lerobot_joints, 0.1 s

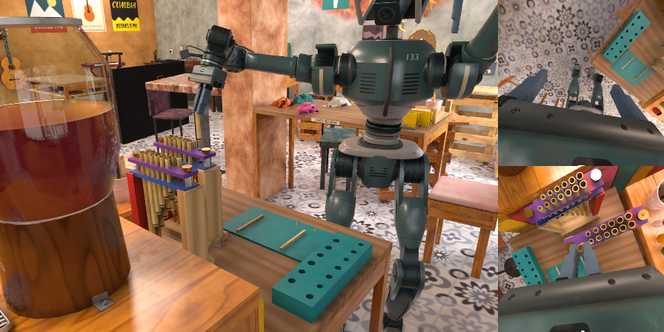R joints 135 80 -119 96 -99 88 48, 462 -519 409, 34 -23 -91, -57 -82 0, 11. L joints 142 15 -124 54 -41 108 -149, 492 162 612, 0 0 -100, 0 -100 0, 110. Torso joints 424. Base. Camera 1423 -69 615, -90 -28 -34, -29 96 -2
{"right_j1.pos": 134.6, "right_j2.pos": 79.9, "right_j3.pos": -119.0, "right_j4.pos": 96.5, "right_j5.pos": -99.2, "right_j6.pos": 88.3, "right_j7.pos": 48.4, "right_grip.pos": 10, "left_j1.pos": 142.1, "left_j2.pos": 15.4, "left_j3.pos": -123.8, "left_j4.pos": 53.8, "left_j5.pos": -41.3, "left_j6.pos": 108.3, "left_j7.pos": -148.9, "left_grip.pos": 100, "t1.pos": 424.2, "forward.pos": 0.0, "left.pos": 0.0, "turn_left.pos": 0.0}

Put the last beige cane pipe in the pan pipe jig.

{"right_j1.pos": 132.5, "right_j2.pos": 81.1, "right_j3.pos": -119.6, "right_j4.pos": 97.9, "right_j5.pos": -100.5, "right_j6.pos": 85.7, "right_j7.pos": 49.4, "right_grip.pos": 8, "left_j1.pos": 142.1, "left_j2.pos": 15.4, "left_j3.pos": -123.8, "left_j4.pos": 53.8, "left_j5.pos": -41.3, "left_j6.pos": 108.3, "left_j7.pos": -148.9, "left_grip.pos": 100, "t1.pos": 424.1, "forward.pos": 0.0, "left.pos": 0.1, "turn_left.pos": 0.0}
